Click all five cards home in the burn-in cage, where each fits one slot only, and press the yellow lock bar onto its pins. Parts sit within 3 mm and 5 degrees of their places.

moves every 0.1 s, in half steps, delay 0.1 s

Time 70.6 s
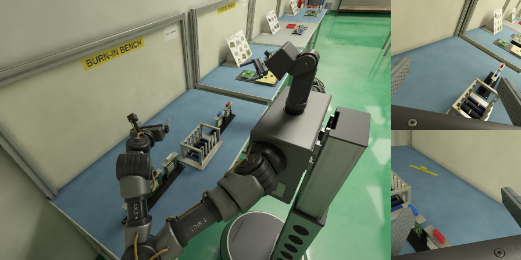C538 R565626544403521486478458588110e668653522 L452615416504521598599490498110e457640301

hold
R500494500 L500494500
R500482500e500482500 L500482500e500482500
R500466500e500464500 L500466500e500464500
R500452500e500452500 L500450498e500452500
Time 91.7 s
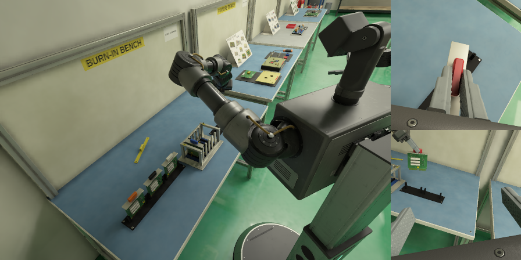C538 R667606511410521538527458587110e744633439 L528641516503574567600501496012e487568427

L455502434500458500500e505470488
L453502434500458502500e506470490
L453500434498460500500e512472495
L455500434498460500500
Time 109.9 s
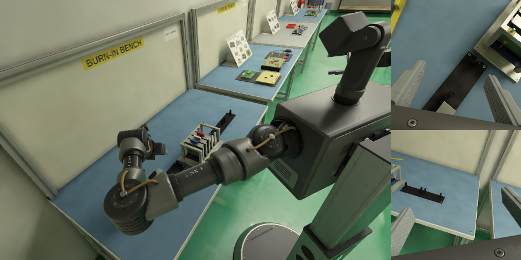C538 R667606510410521538527458587110e744633439 L445662418507579561599500489075e456604316

L441502447498542500500
L444502449498540500506
L446502451500538500500
L454502458500532500503
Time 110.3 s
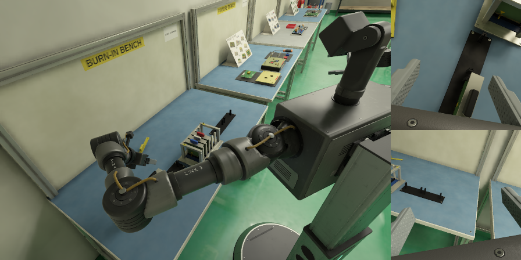C538 R667606510410521538527458587110e744633439 L433662407524579557592500461087e455603317

L466500468500526500500
L481500483498516502500
hold
L498500500
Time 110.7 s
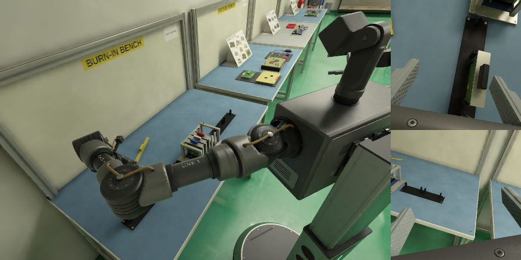C538 R667606510410521538527458587110e744633439 L427662401533578553585500447090e452600324

L500500498
hold
L502502498500500500484
L516508497
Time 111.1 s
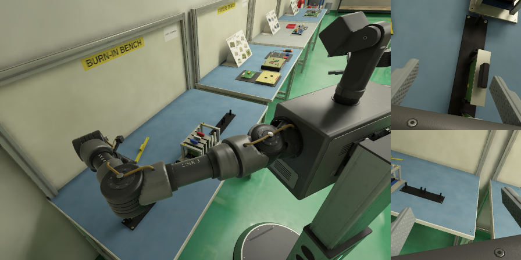C538 R667606510410521538527458587110e744633439 L427662401532579552585500447090e452600324

L534516494500500500460
L557524487500502500460e520526455
L567532483502502500460e525534447
L555544487502500502500
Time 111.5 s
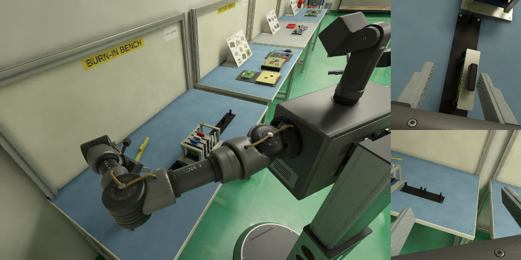C538 R667606511410521538527458587110e744633439 L435666399533579552584500447049e454603319

L532550492500500500484
L514550495
L504540500500500500500
L500522500
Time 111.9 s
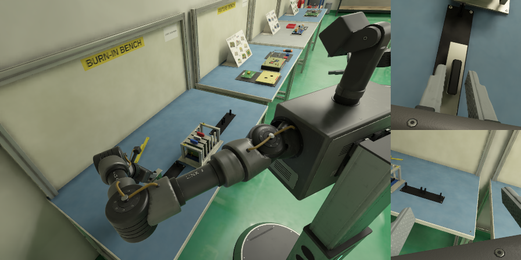C538 R667606510410521538527458587110e744633439 L441676398533579552584500446026e457606313

L500508500
hold
L500500500500500500474
hold
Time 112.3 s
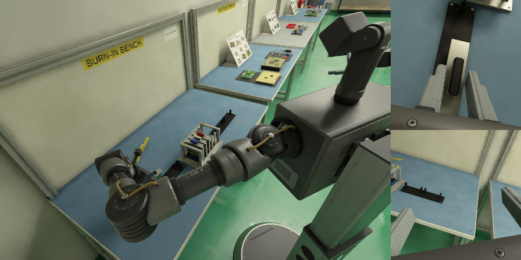C538 R667606510410521538527458587110e744633439 L441677398532579552585501447026e457606314

hold
hold
hold
hold
L500476500
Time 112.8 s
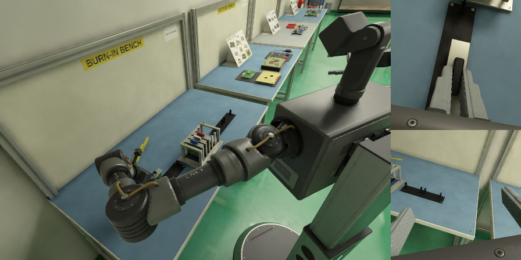C538 R667606510410521538527458587110e744633439 L441677398532579553585501447011e457606313

L500448500
L502416500
L502396500
L504384504500498500500
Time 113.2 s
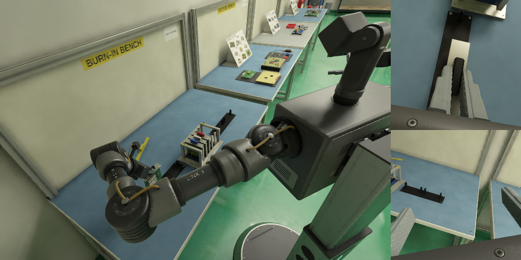C538 R667606510410521538527458587110e744633439 L441666398532579552585501447011e457606312

L511386515500494498500
L528404537500482498500
L543428558500470500500
L554460573500462500500
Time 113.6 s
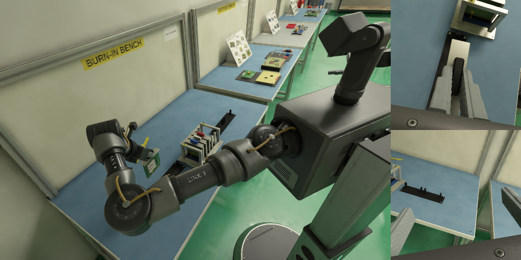C538 R667606510410521538527458587110e744633439 L445645402527579555589501455011e457604313

L558484575502460498500
L558496575502460498500
L558500575502460500500
L558500575502460500500
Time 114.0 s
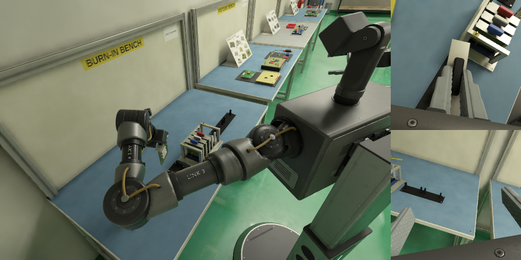C538 R667606510410521538527458587110e744633439 L456641418511579560598501481011e455602316

L560500575500458500500
L560498575500458498500
L560498575500458498500e475436633
L558500573500460500500e485428651
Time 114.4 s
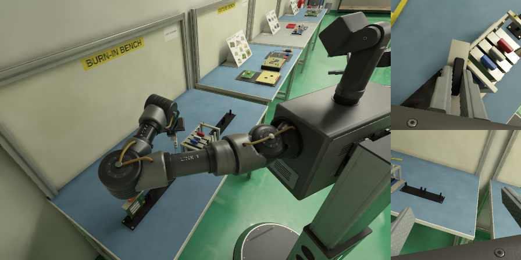C538 R667606510410521538527458587110e744633439 L468641433493579561599500510011e450594332

L558498573502460500500e505414674
L560500573500460498500e531396686
L562498573500458498500e565372693
L561498569500458500500e599368689
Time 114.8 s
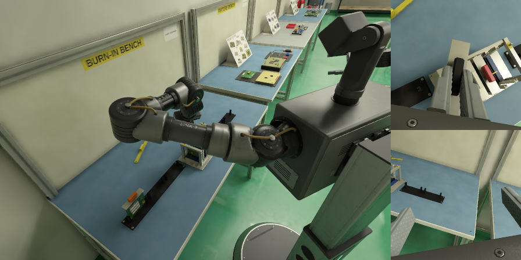C538 R667606510410521538527458587110e744633439 L479642448477579557593500537011e449577366

L561498569500458500500e625382678
L559496569500458500500e636410657
L561498569500458500500e647430639
L559500567500458500500e644450615
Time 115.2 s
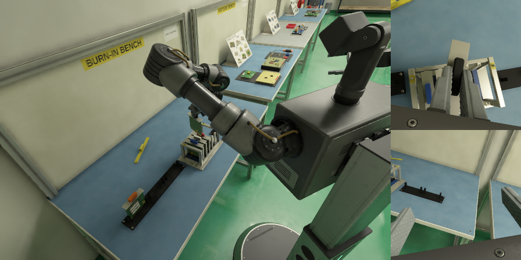C538 R667606511410521538527458587110e744633439 L491641463461579548578500563011e472554402

L561502567500460500500e635476601
L555514561500464500500e610508586
L546532548500470500500e593522573
L527544529502482500500e568520549
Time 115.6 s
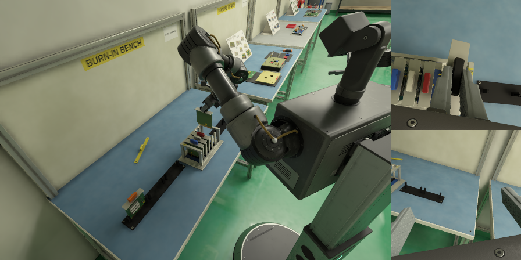C538 R667606511410521538527458587110e744633439 L503644476450579535558501582011e498548424

L509542510e537518530
L500526500e509514512
L498510496500500498500e500506504
hold
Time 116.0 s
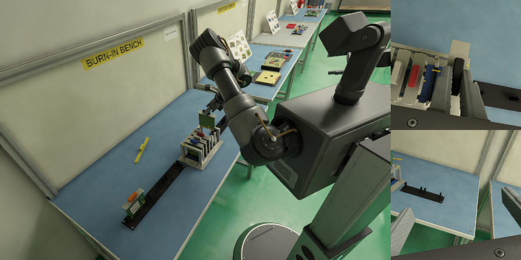C538 R667606511410521538527458587110e744633439 L505651479448579533553500585011e507553432

hold
hold
L500510502
L498520502
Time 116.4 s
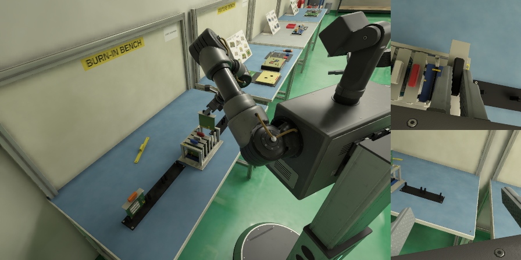C538 R667606511410521538527458587110e744633439 L505651479448579533553500585011e507553432

L498526500500500502500
L500528500
L502538500
L502548500
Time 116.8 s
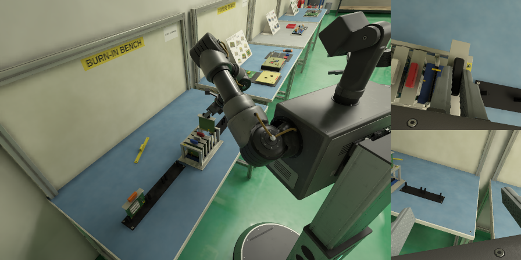C538 R667606511410521538527458587110e744633439 L505657479447579533553500585011e508556434

L500560500
L498566500
L498562500
L500550498e507536516
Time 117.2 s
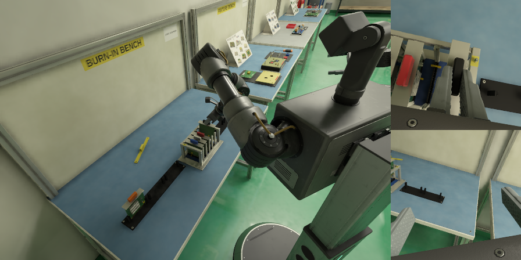C538 R667606511410521538527458587110e744633439 L505669479447579533553500585011e508566439

L500536498
L502528500
L500522500
L500524500
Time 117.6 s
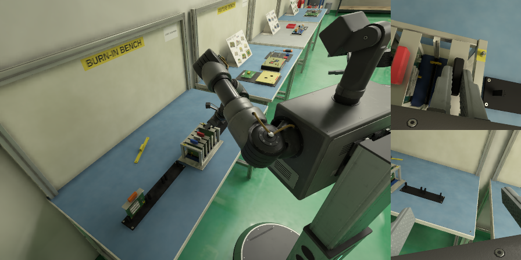C538 R667606510410521538527458587110e744633439 L505675479447578533553500585011e509572442

L500522500
hold
L500506500
L500496500
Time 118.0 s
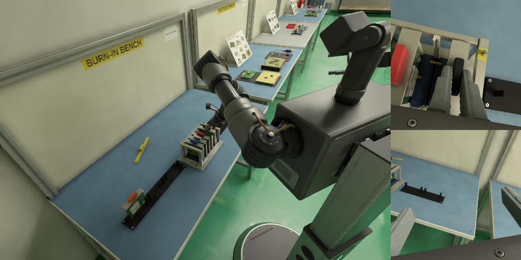C538 R667606510410521538527458587110e744633439 L505677479447578533553500585011e509574442

L500494500
hold
hold
hold
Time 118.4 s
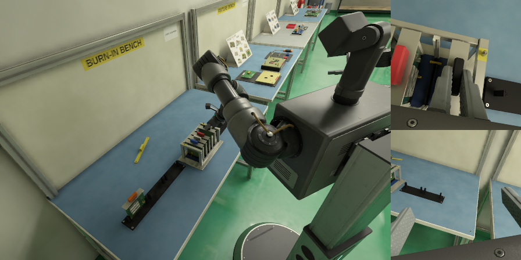C538 R667606511410521538527458587110e744633439 L505677479447578533553500585011e509573442

hold
L502494500500500498510
L502496500500500500509
L502496500500500500500
hold
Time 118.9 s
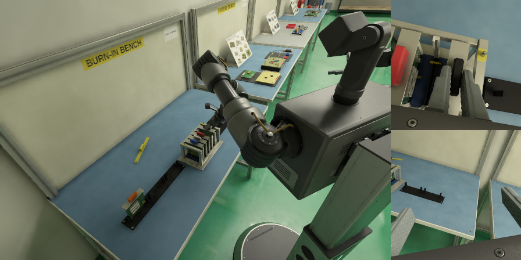C538 R667606511410521538527458587110e744633439 L505676479447578533553500585020e509573442

L500488498
L498466498
L492442492500504500500
L481426477500510500500
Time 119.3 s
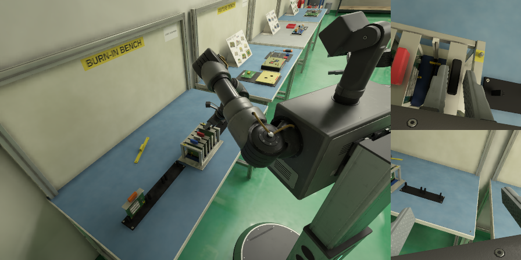C538 R667606511410521538527458587110e744633439 L505673479447578533553500585020e508570441

L464438454500518500500e443434445
L443468431500528500500e401468431
L430496416498534500503e366504417
L426506412498538498500e341532392
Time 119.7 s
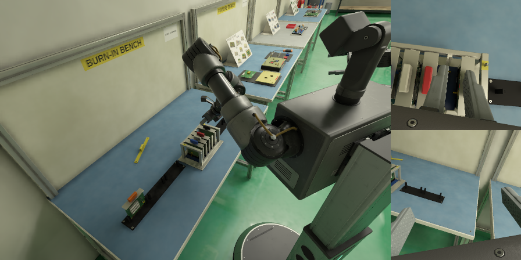C538 R668606510410521538527458587110e744633439 L499661471452578539563500577020e497560430

L428506414500536498504e336548366
L430506414502536500500
L434504417502534502500e363560307
L440504421500534500500e389568282
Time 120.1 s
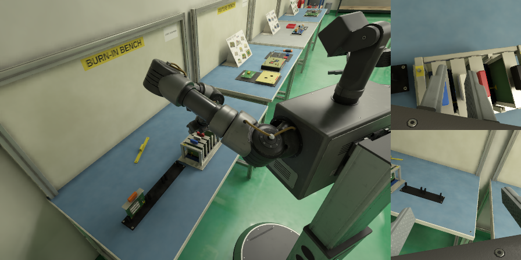C538 R667606511410521538527458587110e744633439 L484662453464579550581500559024e465568403

L442504423500534500500
L440504423500534500500
L436504419500534500504
L436504417500536500500
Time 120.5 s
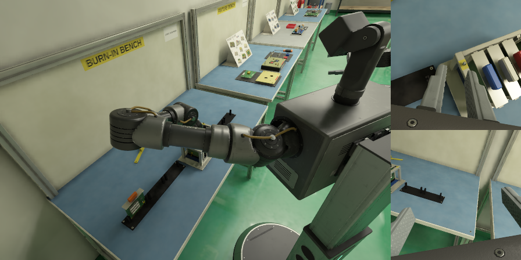C538 R667606511410521538527458587110e744633439 L472663437476579557592500538024e447585356

L434504413502538500500
L434504411502538500500
L432506411500538500500
L430506410500538500500
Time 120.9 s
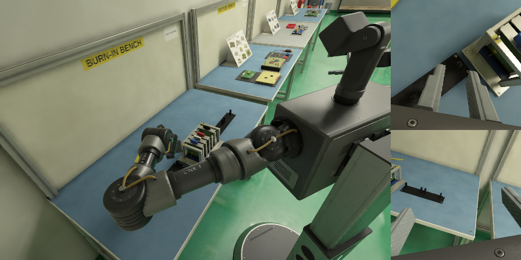C538 R667606510410521538527458587110e744633439 L459664419492578562599500513028e456607316

L430506408500538500503
L430506408498538502500
L430506408498538502500
L432506409498538500500
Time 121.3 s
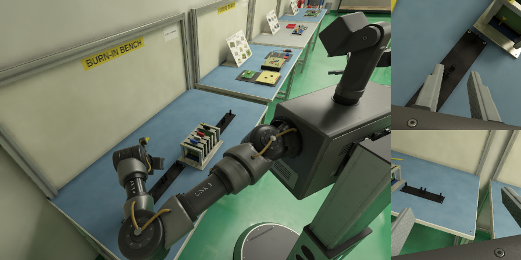C538 R667606510410521538527458587110e744633439 L445665400508578562599500487031e465615302

L430508408498538500500e485456511
L432506413498536500500e477434525
L436506417498534502503e468430538
L449506433498530502500e467450550
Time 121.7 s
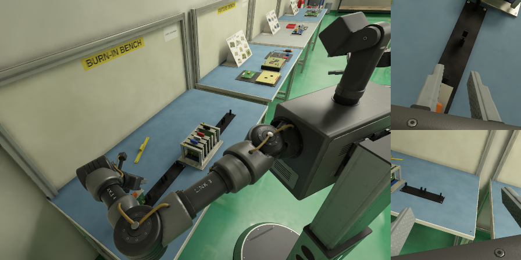C538 R667606510410521538527458587110e744633439 L432666381524578558592500462031e464606302

L462506452498522500500e469468553
L479506477498512500500e480484535
L492504492
hold
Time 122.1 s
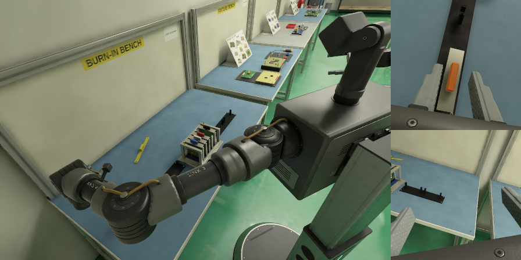C538 R667606511410521538527458587110e744633439 L423666370532578554585501448034e458599310

hold
hold
hold
hold
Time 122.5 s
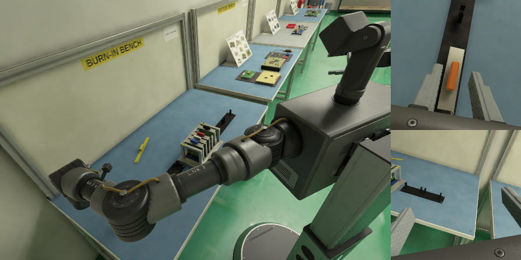C538 R667606510410521538527458587110e744633439 L424666370532578553585501447034e458599311

L502514502500500500497
L504528504500500500494
L504540506e502494502
L504542506500502502500e498492500
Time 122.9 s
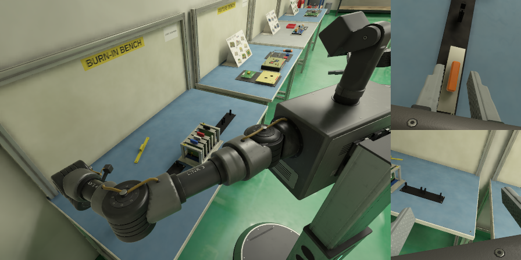C538 R667606510410521538527458587110e744633439 L424669370533578553585500447028e458599311

L504538504e500496502
L504528504
L502516502
L500504500500500500497
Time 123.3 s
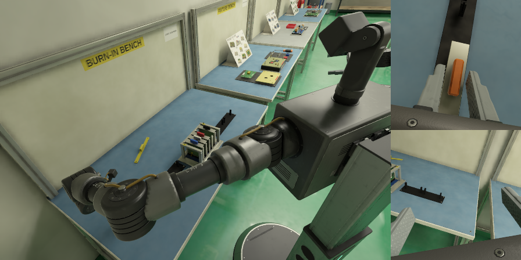C538 R667606511410521538527458587110e744633439 L425677371533578553585501447028e458598311

hold
L500500500500500500472
hold
hold
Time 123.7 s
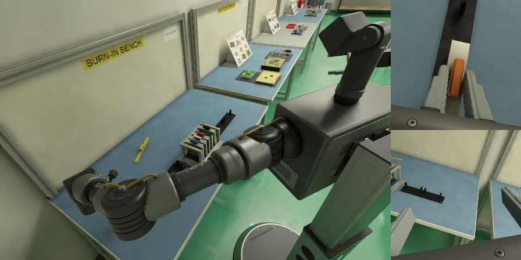C538 R667606510410521538527458587110e744633439 L425677372533578553585501447012e458598312

hold
hold
hold
L500478500
L500452500
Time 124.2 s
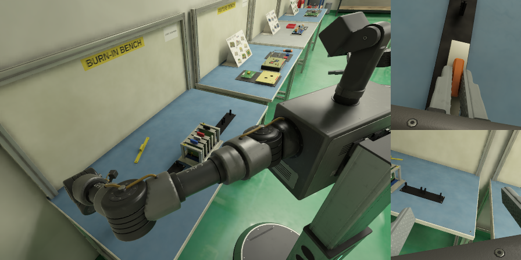C538 R667606510410521538527458587110e744633439 L425677372533578553585501447011e458598311

L500422500
L502402500e506464490
L504390504500498500500e509450488
L511394511500496500500e513446489
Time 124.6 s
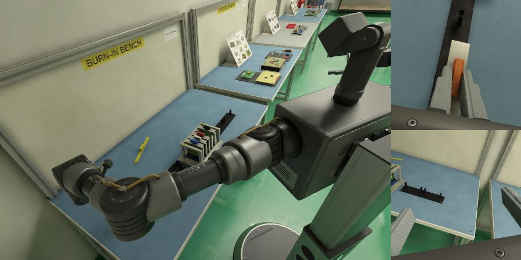C538 R667606510410521538527458587110e744633439 L424661371532579553585501447011e459594310

L522404533502488500500e521460471
L539424554500478500500
L552452573502468500500
L562476583502464498500
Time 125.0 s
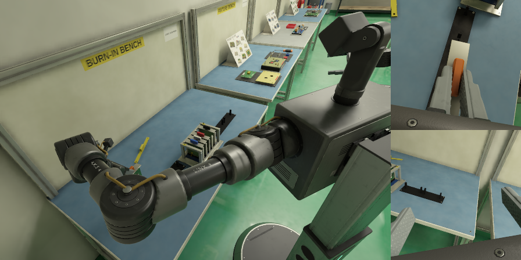C538 R667606510410521538527458587110e744633439 L430643379525579556590501457011e463587305

L566492587502462498500
L568498589502460498500
L568498589502460500500
L568498587502462500500
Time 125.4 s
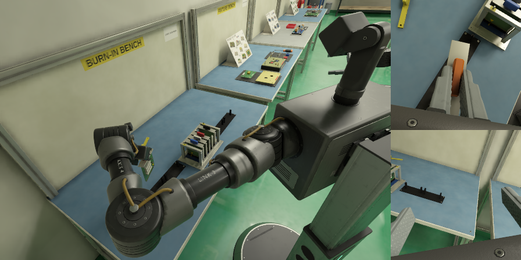C538 R667606510410521538527458587110e744633439 L443642397510579561599501483011e466590300

L566500587502462498500
L566500587502462498500
L566502587500460498500
L564500583500462500500
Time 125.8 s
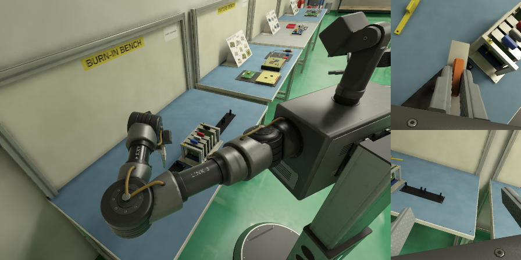C538 R667606510410521538527458587110e744633439 L456641415493578562600501510011e459593309

L551500567500470500500
L536498548500478500500
Re500500500 L528500535500484498500e480500589
Re500500498 L528500533500484498500e486476583
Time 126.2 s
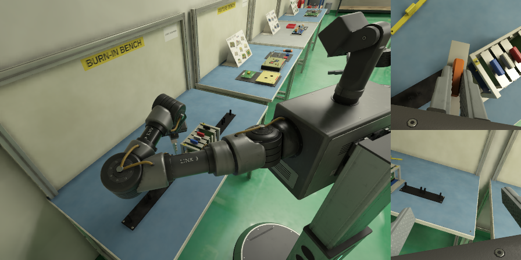C538 R667606511410521538527458587110e744633439 L465642428481578560596501529011e449599334

L528498533500484500500e492446580
L528498535500484500500e500430582
L526498537500484500500e506430588
L528500539500482500500e511434599
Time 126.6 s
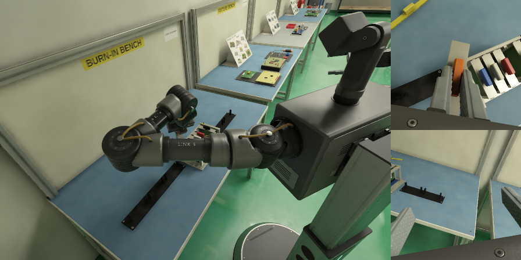C538 R667606511410521538527458587110e744633439 L471642435475578557592500540011e447590350

L530500538500482500500e523430605
L542500546500476500500e543408634
L555496563500470500500e578382670
L566498577498464500500e615374688
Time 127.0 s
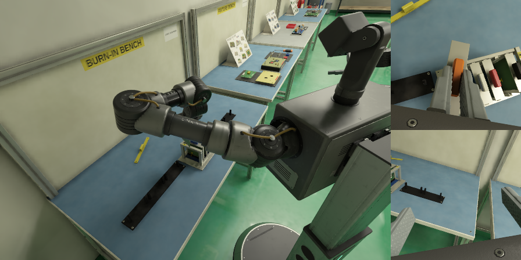C538 R667606510410521538527458586110e744633439 L478642444467578553585500553011e451575372

L568498581498462500500e642386669
L570498582500460500500e661402648
L568498579502460500500e666426626
L561510571502466500500e639466603
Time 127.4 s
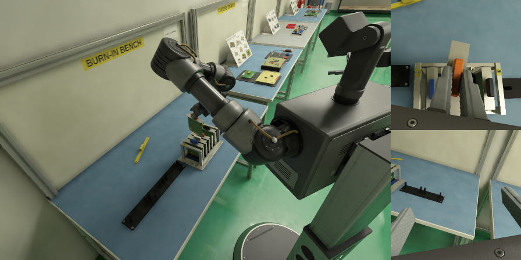C538 R667606511410521538527458587110e744633439 L491642461454578542567500574011e477552408

L551528559500474500500e612496582
L534542538500482498500e577514560
L515544517e540522538
L502532502
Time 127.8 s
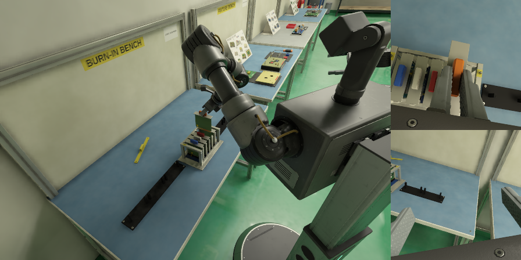C538 R667606511410521538527458587110e744633439 L500648472447578533553500585011e501548426

L498516498
L500502498500500500500
hold
L502498500
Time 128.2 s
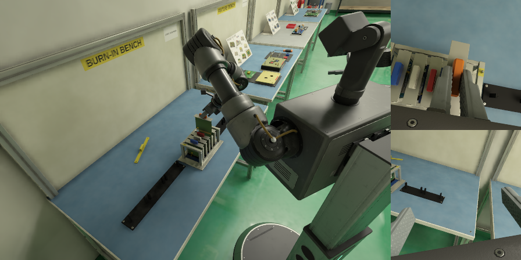C538 R667606510410521538527458587110e744633439 L500651472447578533553500585011e503551429

hold
hold
hold
L498500498
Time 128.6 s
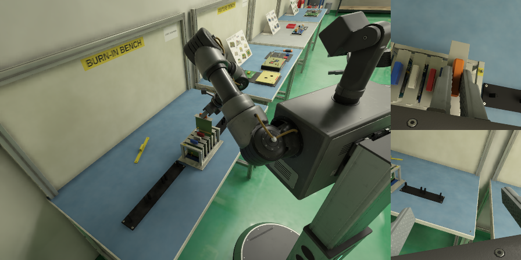C538 R667606511410521538527458587110e744633439 L500651472447578533553500585011e503551429

hold
hold
L500498500
hold
L500500500
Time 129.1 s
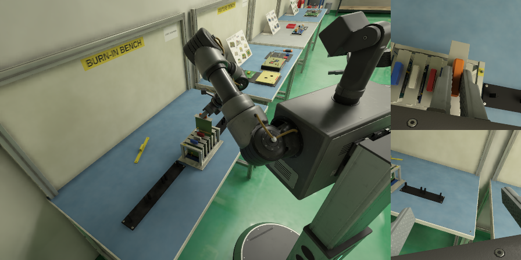C538 R667606511410521538527458587110e744633439 L500651472447578533553500585011e503551429

L500510500
L498522500
L498526502
L500530500
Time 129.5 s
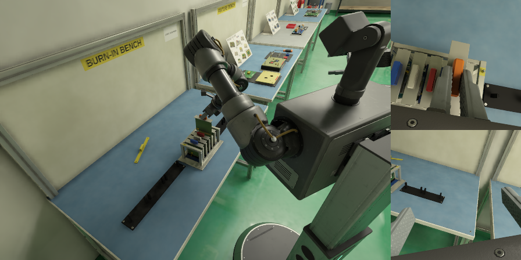C538 R667606510410521538527458587110e744633439 L500654472447578533553500585011e502553430

L500538500
L500552498
L500562500
L500566500502500500500
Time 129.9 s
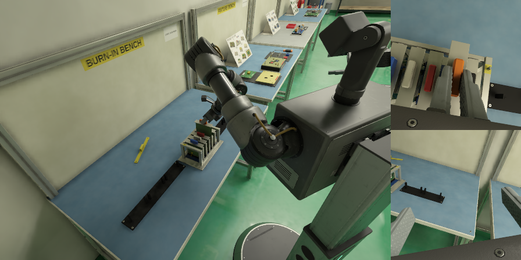C538 R667606510410521538527458587110e744633439 L500662472447578533553500585011e502559433

L500560500
L500548498e509538518
L500534500500500500500
L500526500
